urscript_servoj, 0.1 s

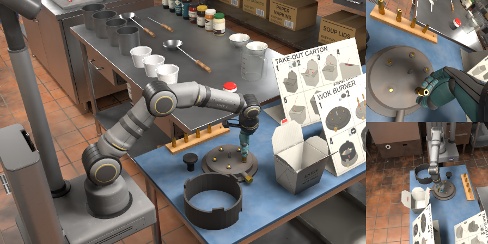R joints 9 42 -3 73 18 58 -69, 557 -63 952, -24 -29 -93, 60 71 -37, 24, tips 13 21 105, 20 58 106, 5 57 106. Torso joints 576. Base. Camera -234 -1020 1906, 42 72 -55, 85 -53 -5
servoj([0.1520, 0.7384, -0.0564, 1.2746, 0.3135, 1.0143, -1.2113])
rq_move(179)
set_thumb([0.013, 0.021, 0.105])
set_index([0.020, 0.058, 0.106])
set_middle([0.005, 0.057, 0.106])
set_torso([0.576])
set_base([0.000, 0.000, 0.0000])

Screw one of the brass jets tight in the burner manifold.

servoj([0.2157, 0.8372, 0.0630, 1.1064, 0.2260, 1.2586, -1.8492])
rq_move(178)
set_thumb([0.012, 0.021, 0.105])
